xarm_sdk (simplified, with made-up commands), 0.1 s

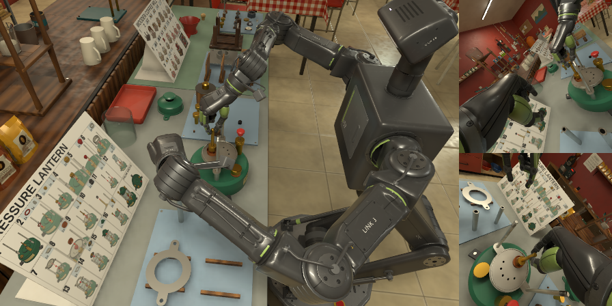R 493 2 194, 5 2 -100, 90 43 6, 0, tips 13 37 124, 16 56 126, 6 44 69, -10 41 62, -22 41 56. L 563 191 244, 14 -36 -92, -36 85 -39, 24, tips 15 -20 124, 15 -74 125, 7 -44 74, -10 -40 66, -21 -39 60. Base. Camera 408 705 808, 3 -71 -71, -99 -9 5
right.set_servo_cartesian([492.8, 1.9, 194.5, 176.8, 0.1, 115.4])
right.set_gripper_position(0)
right.move_thumb(12.6, 36.9, 123.7)
right.move_index(16.2, 56.2, 125.5)
right.move_middle(6.1, 44.5, 69.4)
right.move_ring(-10.2, 41.3, 61.8)
right.move_little(-21.9, 40.9, 55.8)
left.set_servo_cartesian([563.4, 191.4, 243.9, -157.3, -0.5, -157.1])
left.set_gripper_position(209)
left.move_thumb(15.1, -20.1, 124.1)
left.move_index(15.2, -73.5, 125.4)
left.move_middle(6.7, -43.8, 73.7)
left.move_ring(-9.7, -40.0, 65.9)
left.move_little(-21.5, -39.2, 59.5)
base.move(0.0, 0.0, 0.0)

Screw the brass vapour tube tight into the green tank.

right.set_servo_cartesian([492.3, 1.8, 194.9, 176.8, 0.1, 115.4])
right.set_gripper_position(32)
right.move_thumb(17.1, 32.8, 123.7)
right.move_index(15.2, 60.8, 125.6)
right.move_middle(6.1, 44.5, 69.5)
right.move_ring(-10.3, 41.2, 61.5)
right.move_little(-21.6, 40.9, 55.8)
left.set_servo_cartesian([563.2, 191.5, 244.1, -157.4, -0.5, -157.1])
left.set_gripper_position(207)
left.move_thumb(15.2, -20.2, 124.2)
left.move_index(15.4, -74.3, 125.5)
left.move_middle(6.6, -43.8, 73.9)
left.move_ring(-9.8, -40.0, 65.7)
left.move_little(-20.7, -39.3, 59.0)
base.move(0.0, -0.1, 0.0)
